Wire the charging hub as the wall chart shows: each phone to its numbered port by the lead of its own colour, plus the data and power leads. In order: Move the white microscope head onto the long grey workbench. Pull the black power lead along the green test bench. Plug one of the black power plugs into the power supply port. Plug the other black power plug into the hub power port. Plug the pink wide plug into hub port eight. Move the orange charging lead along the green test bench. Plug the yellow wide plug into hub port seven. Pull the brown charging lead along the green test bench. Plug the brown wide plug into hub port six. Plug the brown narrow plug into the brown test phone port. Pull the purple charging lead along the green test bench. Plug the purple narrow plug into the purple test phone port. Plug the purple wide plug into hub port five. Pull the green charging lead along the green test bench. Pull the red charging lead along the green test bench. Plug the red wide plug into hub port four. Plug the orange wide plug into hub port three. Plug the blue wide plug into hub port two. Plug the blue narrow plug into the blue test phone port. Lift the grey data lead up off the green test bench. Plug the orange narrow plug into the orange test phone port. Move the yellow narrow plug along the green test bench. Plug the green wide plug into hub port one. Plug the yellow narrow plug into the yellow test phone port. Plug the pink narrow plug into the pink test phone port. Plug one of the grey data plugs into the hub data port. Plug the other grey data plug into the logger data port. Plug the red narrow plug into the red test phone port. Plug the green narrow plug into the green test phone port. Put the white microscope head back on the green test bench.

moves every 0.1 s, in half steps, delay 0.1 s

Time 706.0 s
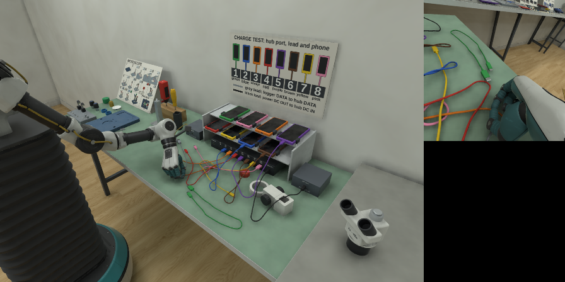C532 R463674460537593495486500401000t518538607i520550608m507543570r491540562l479540557e380616448

R496448501498490489500t500507497i501493496m500500497r499500497l500500498
R493440500499484488500t500505497i501494496m500500497l500500498
R493438500499480491500t500506497m500500497r500501497l500500498
R494436499498478494500t501508496i502493495m500500497l500501498
R494438499499478496500t500506496m500500497r500501498l500501498
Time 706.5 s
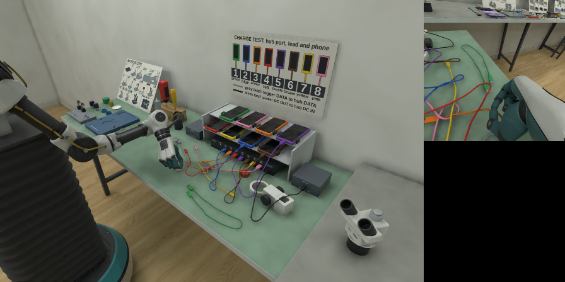C532 R462660460545589499499500400000t518538607i519551608m507544566r490541558l479540553e375621442

R493438500501474497500t500506497i501494496m500501498
R491438501501470497500r499501499l500501499
R490440499501468497500m500501499l500501499
R490442499501466497500r500501499
R491446501500464500500r500501499
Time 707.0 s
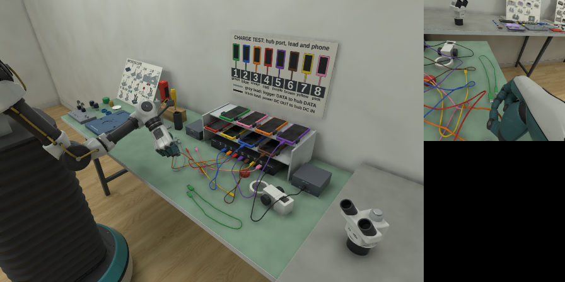C532 R461644460545588512526500403000t518538607i519551608m507545563r490542556l478542551e371624434

R489452502500464500500
R489456502500464500500
R489460502500466500500
R488462503500466500500
R488464503502464499500
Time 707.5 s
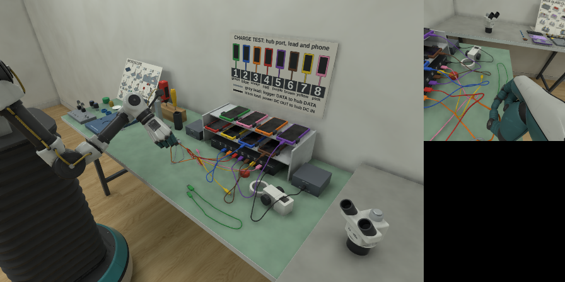C532 R458632461539588526556500417000t518538607i519551608m507545562r490543556l478542551e371626423

R486468504500464500500t501507496i502493495
R486470504500464500500t501508495i502492494
R487470506502464499500t501509495i502491494
R486474504500468500500t501510494i502490493
R491482504500480500500t501511493i502489492
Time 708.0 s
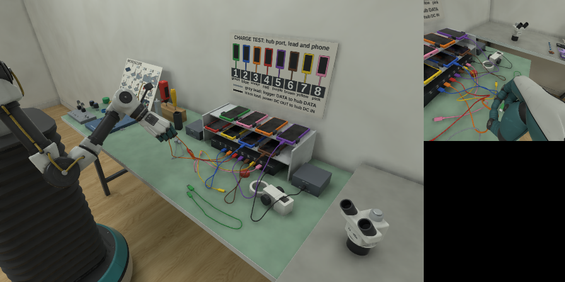C532 R455625463528588538580500440000t518538607i519550608m507545562r490543556l478542551e373623409

Rt501512493
Rt500509495i501492494
Rt500506497i501494496
hold
hold
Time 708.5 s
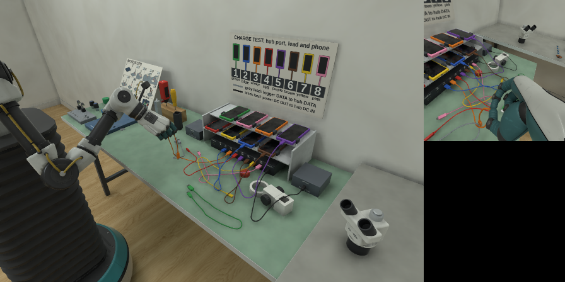C532 R454624463526588539584500445000t519538607i522550608m507545562r490543556l478542551e375621404

hold
hold
Rt500506497
hold
hold
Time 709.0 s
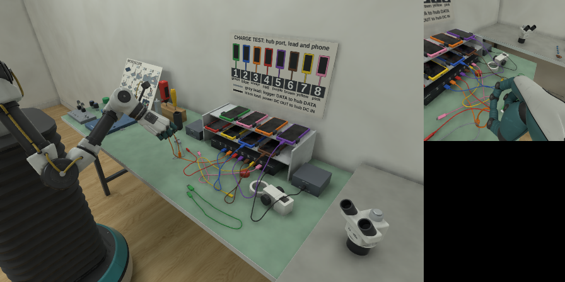C532 R454624463526588539584500445000t518539607i523548607m507545562r490543556l478542551e375621404

hold
hold
R486504504497486502500
R473512506492470503500
R467514508491464504500
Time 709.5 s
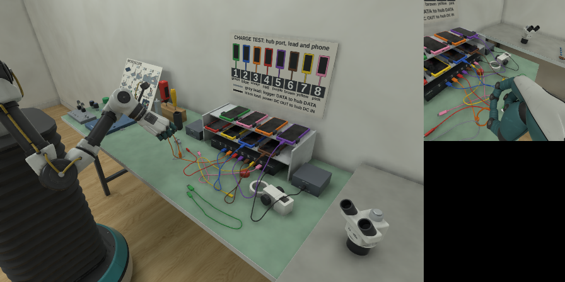C532 R452625464522589540587500451000t518539607i523548607m507545562r490543556l478542551e375621403

R465514509491462504500
R466516511491462504500
R466518511492462503500
R466522511494462502500
R466524511496462501500t502506497i498495497
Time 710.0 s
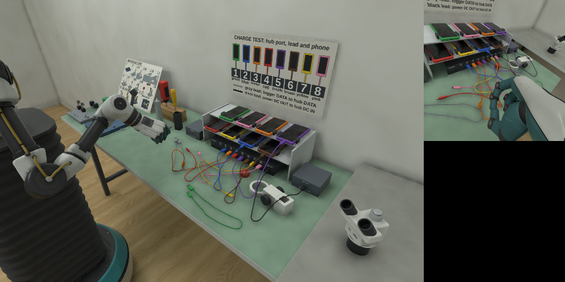C532 R443630465506593537599500484000t517540606i523548607m507545562r490543556l478542551e374617390

R466528511498462501500t502508496i498494496
R466532511500464500500t502506497i498497498
R476538504500470500500t502507497i499496497m500500501r500500501l500499501
R486542497497476499500t502508496i500494496m500500502
R497546485493486500500i500494496m499500500r500501500l501500500
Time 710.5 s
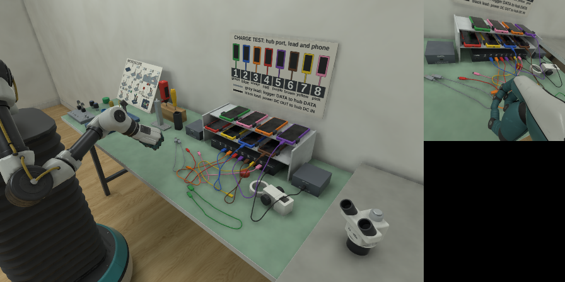C532 R435640467495594535599500516000t516540606i520550608m507545563r490543556l478541551e372611378

R504548471489494498500t502503498i500499498m500501498r500501498l500501498
R508550461482498495500t501500499i498501499m500500501r500500501l501500500
R509552456479500494500i498501500m500499504r500499503l501499503
R511552455481500496500t501501499r500499504
R509552456482500498500i500499499m500499503
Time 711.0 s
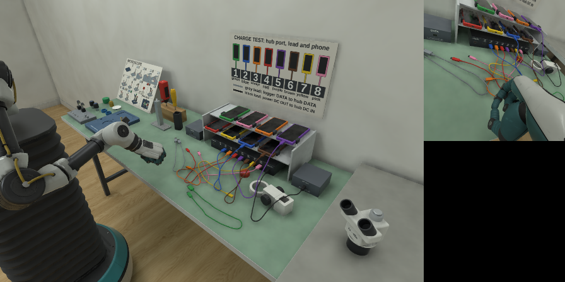C532 R437654456496598521598500521000t516539606i520551607m506544565r490542558l479541553e368611375

R508544461486500497500r500499501l500499501
R507538467r500499501
R506534472l500500501
R505534475
R505532475
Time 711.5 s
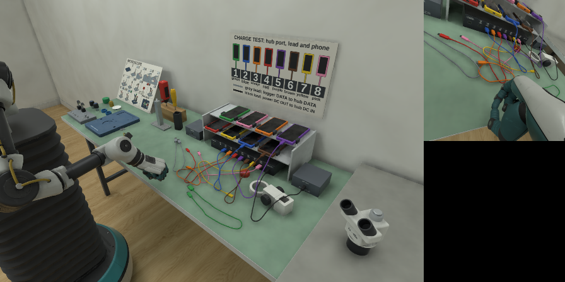C532 R439666446497599513598500521000t517540606i520551607m506544567r490541560l478540555e366610372

R504528478m500500501
R502516489t501498500i500503501m500500502r500500501l501500501
Rt501492501i499511501m500500502r500500502l500500502
Rt500488501i498515501m500500506r500500504
Rt500490500i498512500l500500502
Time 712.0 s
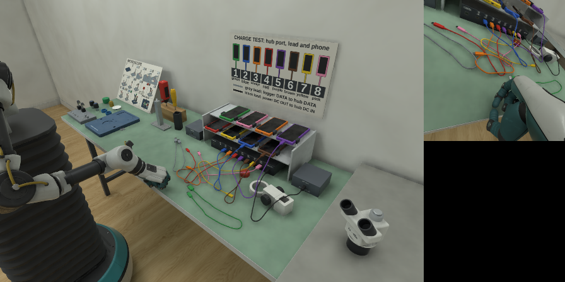C532 R440671442497599514598500521001t517535606i519558608m506544570r490541562l478540556e364609371

hold
Rr500500502l500500501
Ri500499500r500499501l500500501
Ri500499500r500499501
hold
R498494501l501499501
R498484501
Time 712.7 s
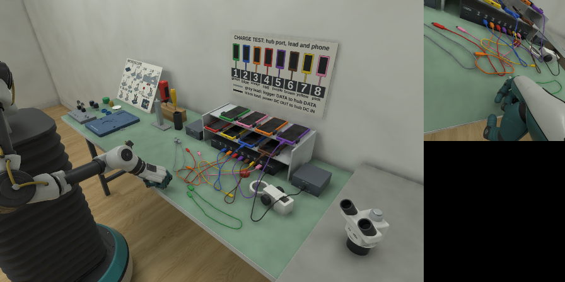C532 R440671442497599514598500521013t517527606i517566608m506544574r490540566l478540559e364609371

R499472506
R497470521503500501500
R492476539506500501500
R487482557506500501500
R486486565506500501500
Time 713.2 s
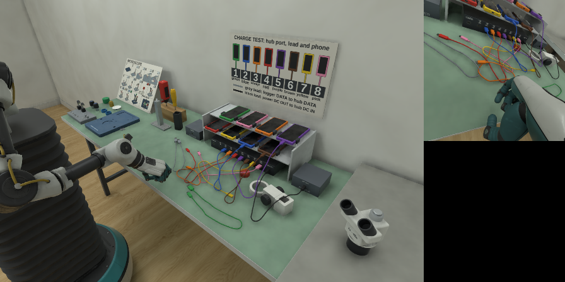C532 R439666448497599516598500521013t517527606i517566608m506544574r490540566l479539559e366609371

R486488562506500501500
R490490550506500501500
R494494528
hold
R498498501
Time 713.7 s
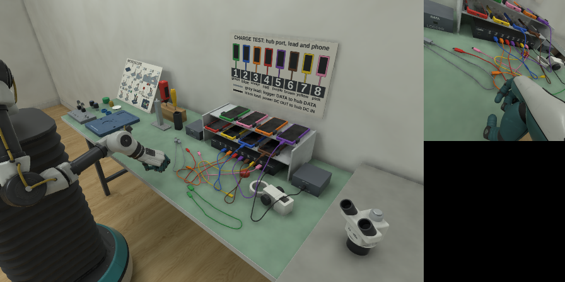C532 R436664460496598520598500521013t517527606i517566608m506544574r490540566l479539559e360620385

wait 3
R499498503
hold
R499498503
R499498503
hold
hold
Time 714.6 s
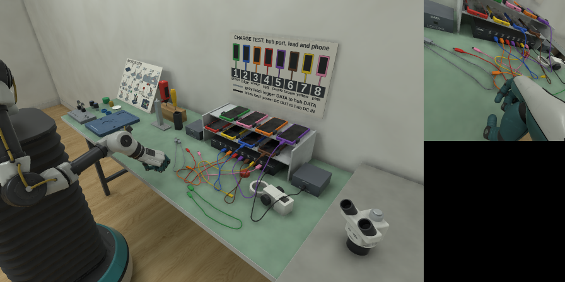C532 R437664460496598520598500521013t517527606i517566608m506544574r490540566l479539559e360620386

R515474504500492500500t500501500i500499500
R534454508500482500500t500505499i500495498m500500498r500500498l500500499
R555454511500472500500t500502500i500498500m499500500r499500500l500499500
R568466512500466500500t501505499i501496499m500500498r500500498l500500499
R574480513500462500500t500499501i500501501m500500501r500500501l500500501
